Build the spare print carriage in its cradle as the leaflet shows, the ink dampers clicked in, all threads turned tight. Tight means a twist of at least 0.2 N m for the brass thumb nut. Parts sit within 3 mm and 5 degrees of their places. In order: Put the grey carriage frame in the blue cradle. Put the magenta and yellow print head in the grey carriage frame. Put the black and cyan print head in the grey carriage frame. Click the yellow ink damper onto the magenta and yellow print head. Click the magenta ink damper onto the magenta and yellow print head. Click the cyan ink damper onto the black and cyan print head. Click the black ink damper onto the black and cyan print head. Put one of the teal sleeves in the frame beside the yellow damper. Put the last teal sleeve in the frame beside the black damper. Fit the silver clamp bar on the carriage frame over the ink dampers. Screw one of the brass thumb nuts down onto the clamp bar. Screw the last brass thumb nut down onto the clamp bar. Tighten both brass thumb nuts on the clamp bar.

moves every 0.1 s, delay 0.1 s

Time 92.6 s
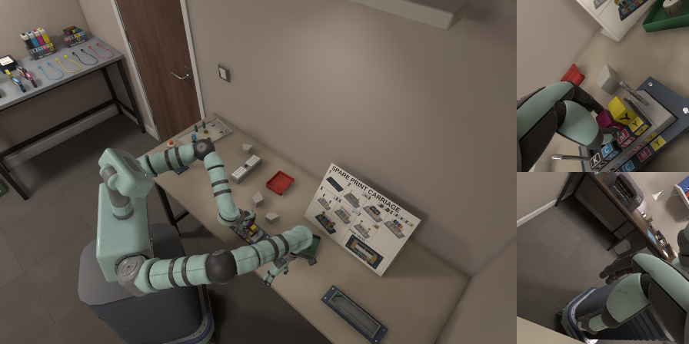C547 R513784380500600501417500444063t513502605i518577606m503577605e471722361 L486812455500600501431501427009t514476604i513445605m505463553e440736497

L499511501
hold
L499511502
hold
hold
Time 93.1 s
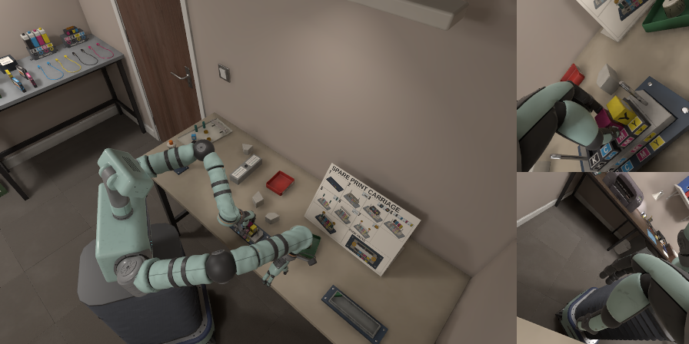C547 R513784380500600501417500444063t513502605i518577606m503577605e471722362 L486813455500600501431501427010t514475604i513445605m505462552e440736497

L499506502t502480493i504520493
L499502501t500501500i500501500
L499501501i499499500
L498498501500499500500t500501500i499499500
L497485503500497500500t500501500i500498500
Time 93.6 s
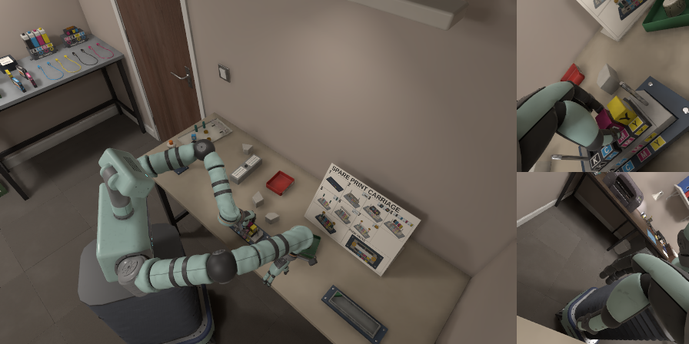C547 R514784380500600500417500444063t513502605i518577606m503577605e471722361 L486813455499600501432500427013t514478604i513443605m505462552e440735497

L494472507500493500500t500501500i500498500
L486469521500487500500t500508500i500492500m500501504
L479473537500482500500t499508500i500493500m500501505
L474482547500480500500t499506500m500500505
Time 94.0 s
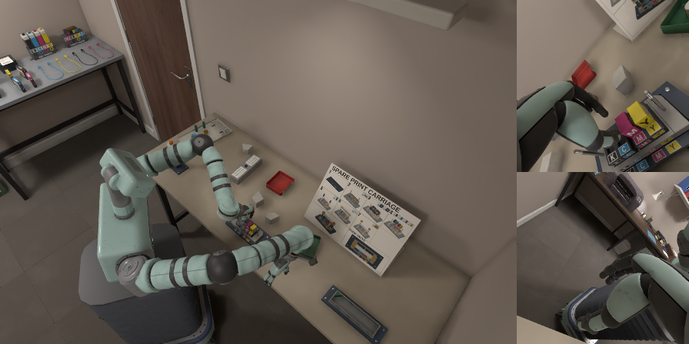C547 R513784380500600501417500444063t513502605i518577606m503577605e470721361 L482802461499600501443501418020t514483604i513438605m505463554e435726503

L472492552500479501500t499502500i500499500m500500505e481494537
L471497554500478501500m500500504
L470499554500478501500m500501504
L470499553501478500500
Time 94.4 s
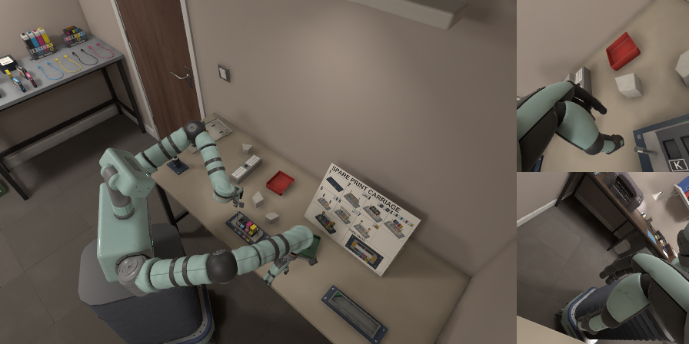C547 R514784380500600501417500444063t513502605i518577606m503577605e470722361 L470799484499600500472500404025t513486604i513436605m505463560e425724520

L470499553501478500500
L470500553500478501500
L470500554500478501500
L470499554501478501500
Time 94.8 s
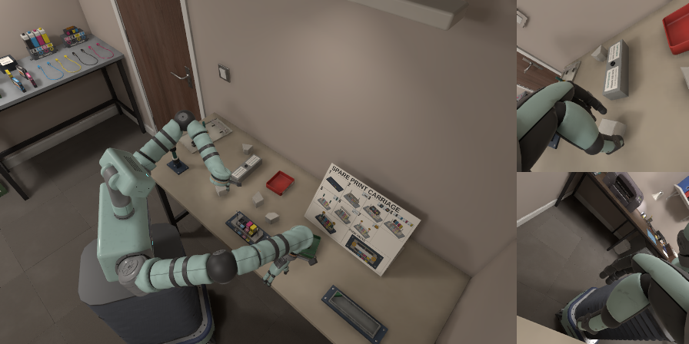C547 R513784380500600501417500444063t513502605i518577606m503577605e470722361 L458799507499600499505499400024t513486604i513436605m505464562e411723534

L470499554501479501500
L470500553501479500500
L470500553501478500500
L470499553501478501500
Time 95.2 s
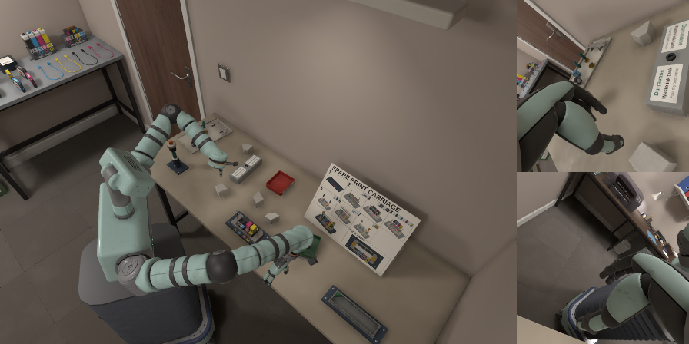C547 R513784381500600501417500444063t513502605i518577606m503577605e470722361 L445799531500600499537499407024t513486604i513436605m505464562e394724544

L470499553500479501500
L470499553501479500500
L470499553501478500500
L470499553501478500500
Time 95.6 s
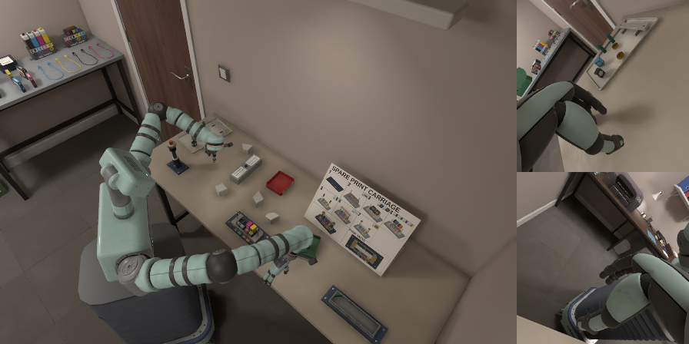C547 R513784381500600500417500444063t513502605i518577606m503577605e470722361 L432799554500600498565499424024t513486604i513436605m505464562e379726549

L470499553501479500500
L470499553501479500500
L470499553501479501500
L470498553501478501500
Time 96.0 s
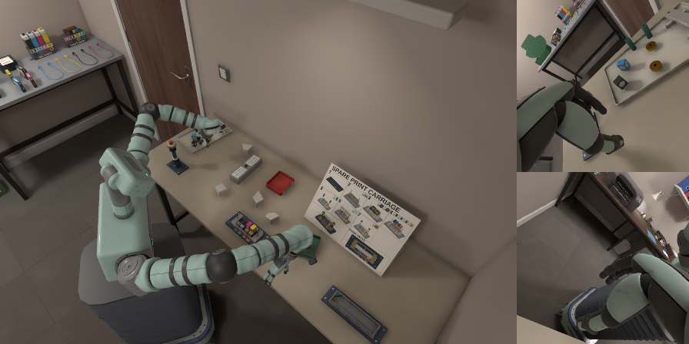C547 R513784381500600500417500444063t513502605i518577606m503577605e470722361 L420799578500600498586499449024t513486604i513436605m505464562e372729551

L470499552502478500500
L470501552502479500500
L471505551501479500500
L475516544501480500500
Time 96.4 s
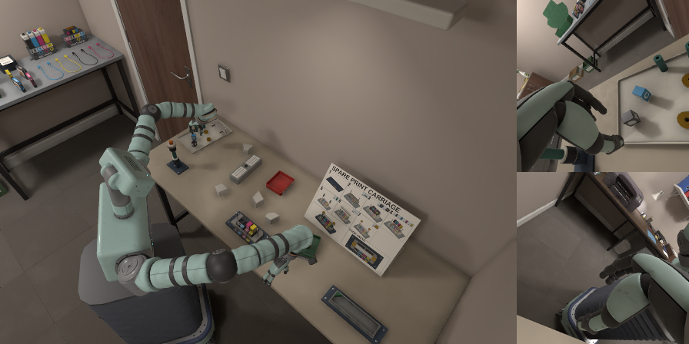C547 R513784381500600500417500444063t513502605i518577606m503577605e470722361 L407800601501600498598499480024t513486604i513436605m505464562e377734552

L480526535502482501500
L488528520502487501500
L496525506502492500500
L498514499
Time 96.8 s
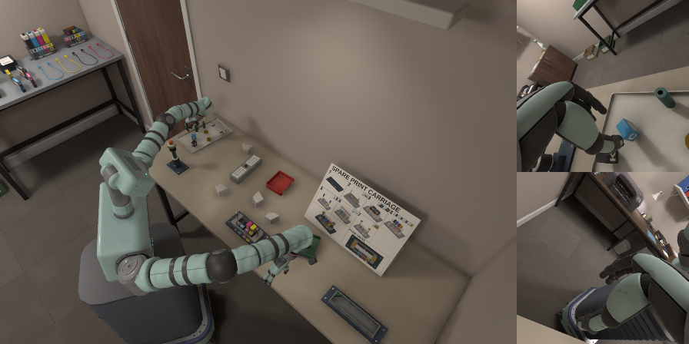C547 R514784381500600500417500444063t513502605i518577606m503577605e470722361 L401812614501600498600500504024t513486604i513436605m505464562e389750552

L498503498
hold
hold
hold
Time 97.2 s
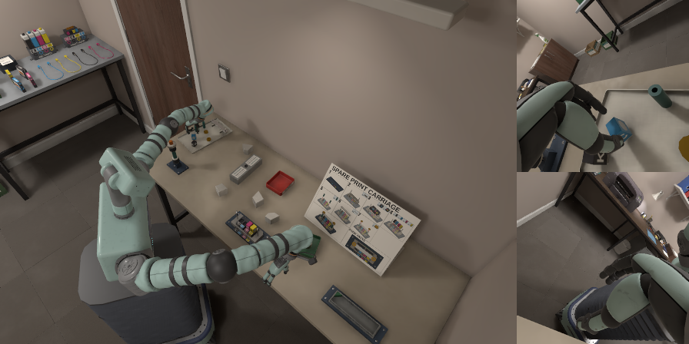C547 R513783381500600500417500444063t513502605i518577606m503577605e470722361 L400814614501600499600499506024t513486604i513436605m505464562e389751552

hold
L499498497
L499498495
hold
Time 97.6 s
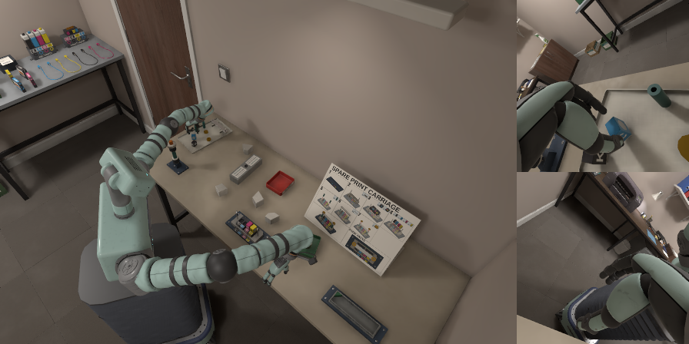C547 R513784381500600500417500444063t513502605i518577606m503577605e470722361 L401814614501600499600499506024t513486604i513436605m505464562e389750552

hold
hold
L499504498
L499510497
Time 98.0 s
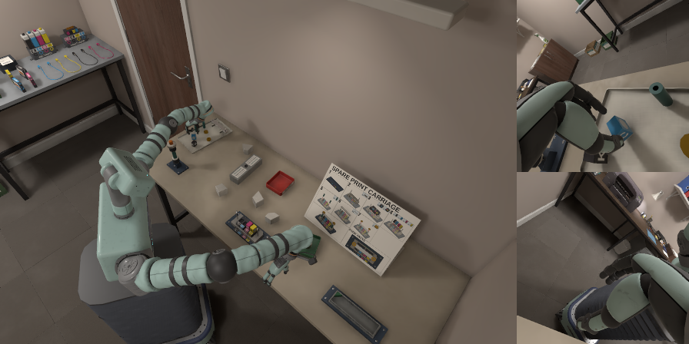C547 R513784381500600500417500444063t513502605i518577606m503577605e470722361 L401815614501600499600499506024t513486604i513436605m505464562e389751552

L500511497
L499509497500500501500
L499504497
L499500498
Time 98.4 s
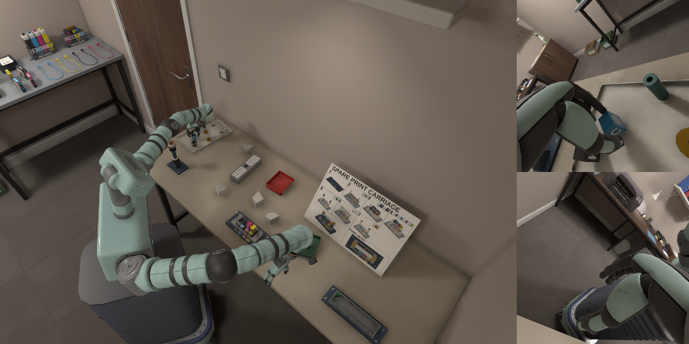C547 R513784381500600500417500444063t513502605i518577606m503577605e470722361 L401820613500600499600500506024t513486604i513436605m505464562e390754552

hold
hold
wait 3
L499497497
hold
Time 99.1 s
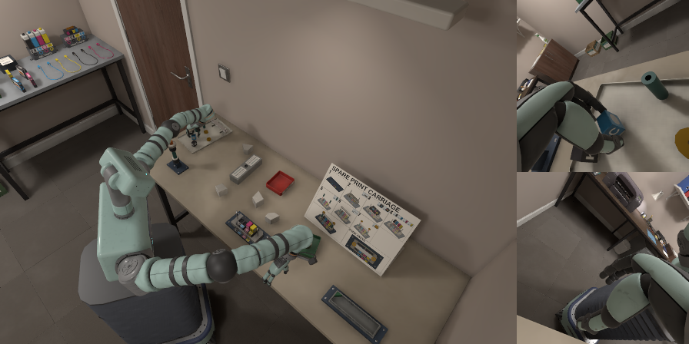C547 R513784381500600500417500444063t513502605i518577606m503577605e470722361 L401820613500600499600500506024t513486604i513436605m505464562e390754552

hold
hold
Lt500495500i500505500
hold
Li500505500
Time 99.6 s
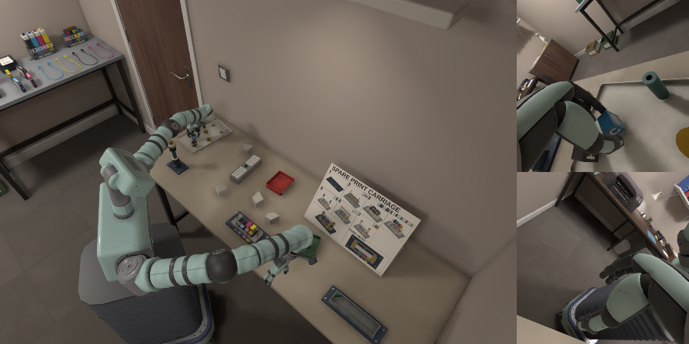C547 R513784381500600500417500444063t513502605i518577606m503577605e470722361 L401820613500600499600500506021t513484604i513438605m505464562e390754552

Lt500496500i500505500
Li500505500
Lt500497500i500505500
Lt500497500i500505500
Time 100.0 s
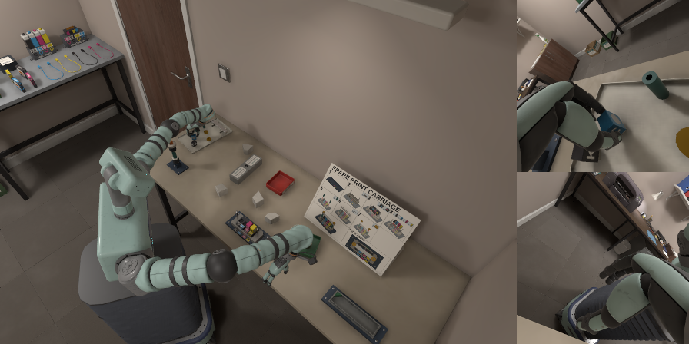C547 R513784381500600500417500444063t513502605i518577606m503577605e470722361 L401820613500600499600500506014t513480604i513444606m505464562e390754552

Lt500499500i500502499
Lt500495499i501506498m500500499
Lt501490498i502510497m500500497
L499490498501499500500t501488497i502511497
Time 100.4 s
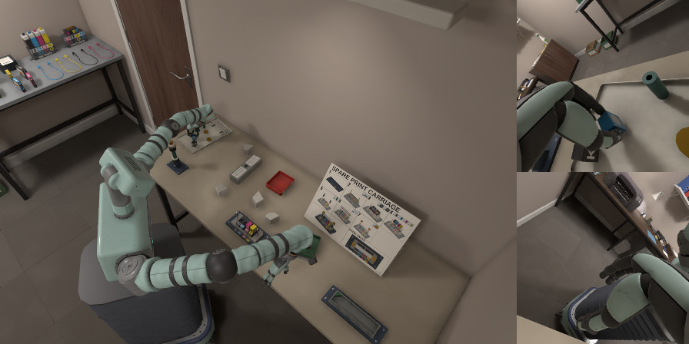C547 R513784381500600500417500444063t513502605i518577606m503577605e470722361 L401820613500600499600500506012t513479604i513446605m506464561e390754552

L499476497501498500500t501487497i501511497m500500497
L501462493500496500500i501511497m500500497
L505451487500495500500t501488497
L510450477500494500500m500500497
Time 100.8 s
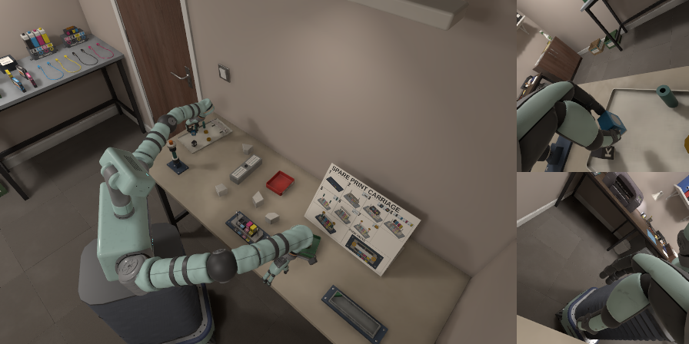C547 R513784381500600500417500444063t513502605i518577606m503577605e470722361 L402805611500600500599500511012t513479604i513446605m506463557e387743552

L516457464500493500500
L521469455499493500500
L525483449499493500500m500500498
L527493446499493500500
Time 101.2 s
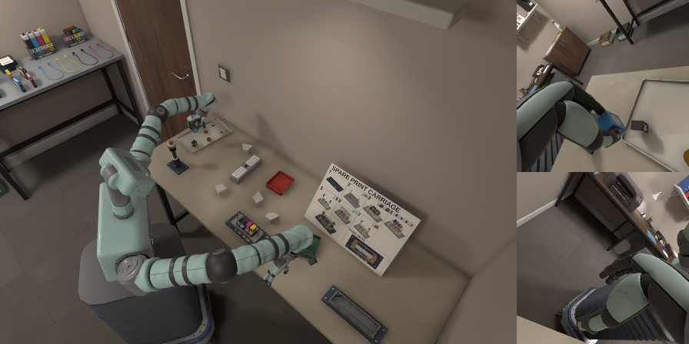C547 R513784381500600500417500444063t513502605i518577606m503577605e470722361 L411792593500600501598500521011t513478604i513446605m506463555e380730550

L527498444499493500500
L528499444499493500500m500499499
L528498444499493500500
L528498444499493500500
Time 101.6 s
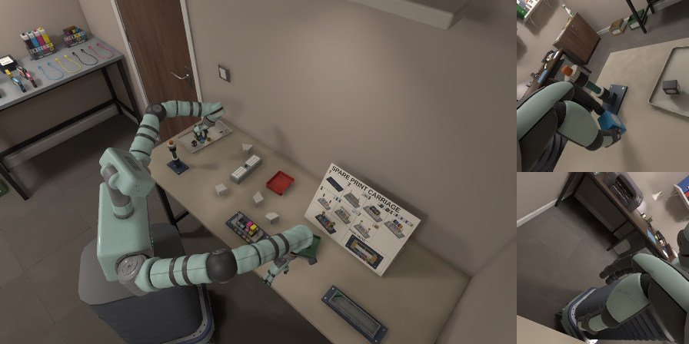C547 R513784381500600500417500444063t513502605i518577606m503577605e470722361 L424792569500600501595500531012t513478604i513446605m506463553e381729550

L527499444499493500500
L528499444498493500500
L528499444498493500500
L528499444499493500500
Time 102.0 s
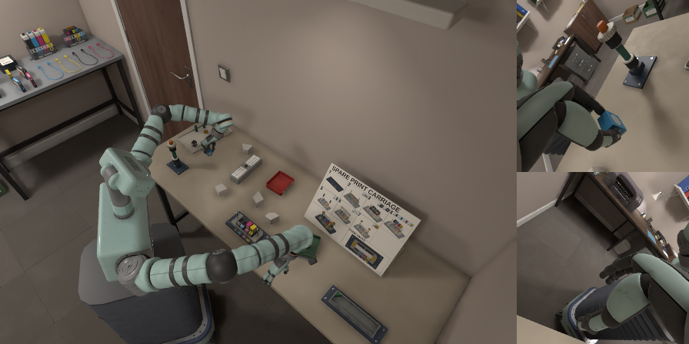C547 R513784381500600500417500444063t513502605i518577606m503577605e470722361 L436791545500600500592500540012t513478604i513446605m506462553e389730548

L528499444499493500500
L527500444499493499500
L527500444499493499500
L528499444498493500500
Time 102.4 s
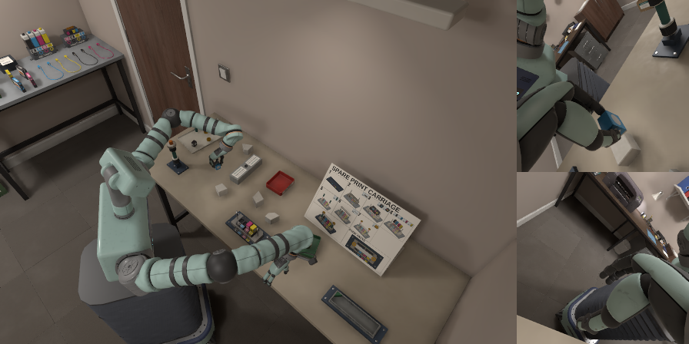C547 R513784381500600500417500444063t513502605i518577606m503577605e470722361 L449791521500600501587500549012t513478604i513446605m506462553e401734545

L528499444499493500500
L528500444499493499500
L527500444499493499500
L527499445499493500500
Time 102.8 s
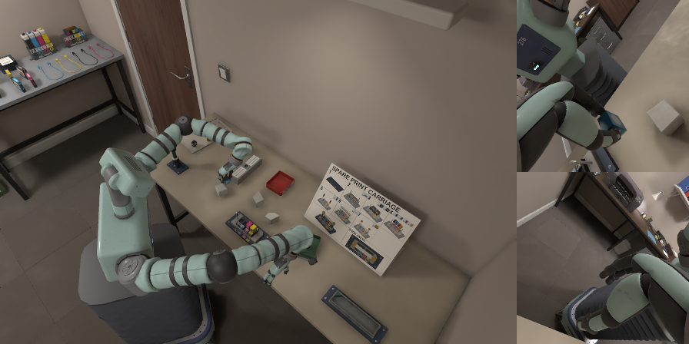C547 R514784381500600500417500444063t513502605i518577606m503577605e470722361 L461791497500600501582500558012t513478604i513446605m506462553e416739536

L528500445498493500500
L528502444498493499500
L527505445499493499500
L524513449499493499500
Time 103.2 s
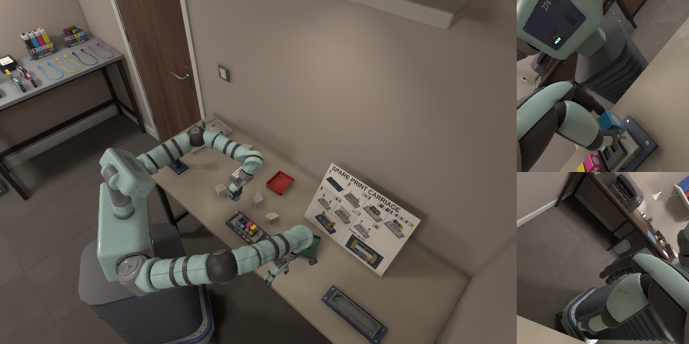C547 R514784380500600500417500444063t513502605i518577606m503577605e470722361 L474792473499600500576500565012t513478604i513446605m506462553e431744521

L521525456499493499500
L514531469499494499500
L507530484499496499500
L501522494499497499500
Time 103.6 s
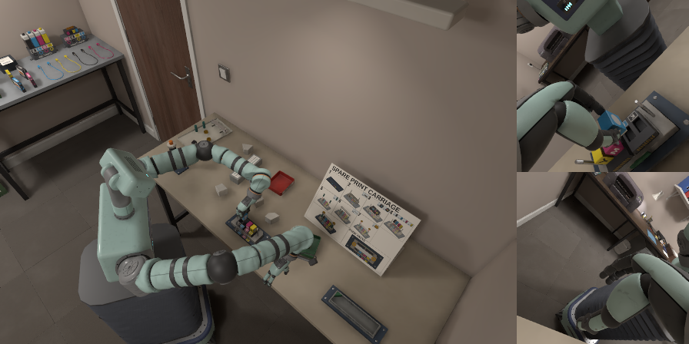C547 R514784380500600501417500444063t513502605i518577606m503577605e470722361 L481805460499600500570500571012t513478604i513446605m506462553e437753510

L499510499
hold
hold
hold
hold
